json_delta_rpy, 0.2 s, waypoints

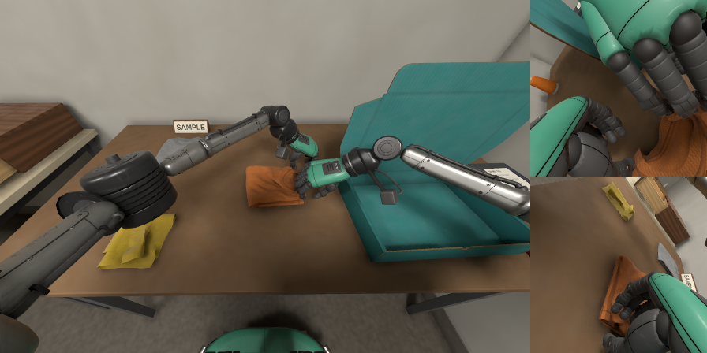R 484 -133 47, 19 10 -98, -1 100 10, 27, tips 15 26 124, 21 68 125, 4 68 125, -13 68 122, -27 70 109. L 609 -124 44, 20 2 -98, 0 100 2, 27, tips 15 -26 124, 21 -68 125, 4 -67 125, -13 -68 122, -27 -70 109. Base. Head 0 35. Camera 164 0 451, 70 0 -71, 0 -100 0

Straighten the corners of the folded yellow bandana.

{"right": {"position": {"x": -3.6, "y": -5.2, "z": 13.1}, "rotation": {"roll": -0.2, "pitch": 0.0, "yaw": 0.0}, "grip": 0.27, "thumb": {"thumb_x": 0.0, "thumb_y": -0.3, "thumb_z": 0.3}, "index": {"index_x": 0.0, "index_y": -0.2, "index_z": 0.0}, "ring": {"ring_x": -0.1, "ring_y": -0.5, "ring_z": 0.2}, "little": {"little_x": -0.3, "little_y": -0.6, "little_z": 0.2}}, "left": {"position": {"x": -2.5, "y": -4.9, "z": 13.6}, "rotation": {"roll": -0.3, "pitch": 0.0, "yaw": -0.1}, "thumb": {"thumb_x": -0.1, "thumb_y": 0.7, "thumb_z": -0.1}, "index": {"index_x": -0.2, "index_y": -0.3, "index_z": -0.2}, "middle": {"middle_x": 0.0, "middle_y": 0.1, "middle_z": 0.0}, "ring": {"ring_x": -0.1, "ring_y": 0.5, "ring_z": -0.1}, "little": {"little_x": -0.5, "little_y": 0.4, "little_z": 0.7}}, "base": {"forward": 0.2, "left": 0.1, "turn_left": 0.0}, "head": {"pan": -0.3, "tilt": -0.1}}
